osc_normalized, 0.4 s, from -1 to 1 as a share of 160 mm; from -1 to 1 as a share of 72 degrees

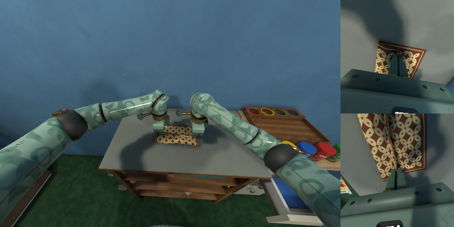R 521 -99 174, 2 0 -100, 100 -3 2, 4. L 535 69 165, 1 -1 -100, 100 -3 1, 2. Base. Camera 176 4 653, 72 4 -70, 5 -100 0

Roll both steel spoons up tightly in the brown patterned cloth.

[0.059, -0.003, 0.049, 0.000, 0.003, 0.001, 0.77, 0.063, -0.005, 0.055, 0.000, 0.003, 0.000, 0.77, 0.000, 0.000, 0.000]
